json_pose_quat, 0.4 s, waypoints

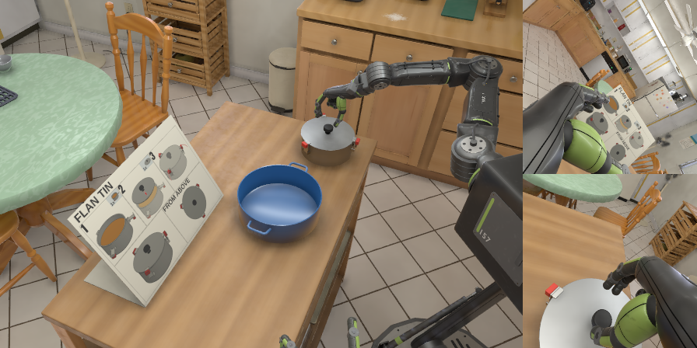R 236 -633 143, 22 5 -97, 49 -87 7, 52, tips 15 13 125, 24 80 126, 6 80 126, -10 40 66, -22 39 59. L 594 116 312, -3 -100 9, -100 4 6, 96, tips 15 12 123, 21 -106 124, 4 -106 125, -13 -107 122, -28 -104 102. Base. Camera 799 441 1031, -22 -69 -69, -95 30 0
{"right": {"position": [0.236, -0.633, 0.143], "rotation": [0.005, 0.960, 0.255, 0.113], "gripper": 0.052, "thumb": [0.015, 0.013, 0.125], "index": [0.024, 0.080, 0.126], "middle": [0.006, 0.080, 0.126], "ring": [-0.010, 0.040, 0.066], "little": [-0.022, 0.039, 0.059]}, "left": {"position": [0.594, 0.116, 0.312], "rotation": [0.544, 0.483, -0.472, 0.497], "gripper": 0.096, "thumb": [0.015, 0.012, 0.123], "index": [0.021, -0.106, 0.124], "middle": [0.004, -0.106, 0.125], "ring": [-0.013, -0.107, 0.122], "little": [-0.028, -0.104, 0.102]}, "base": [0.000, 0.000, 0.000]}

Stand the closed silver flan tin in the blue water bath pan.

{"right": {"position": [0.227, -0.637, 0.145], "rotation": [0.008, 0.976, 0.181, 0.125], "index": [0.024, 0.079, 0.126], "middle": [0.007, 0.080, 0.126]}, "left": {"position": [0.595, 0.116, 0.312]}}
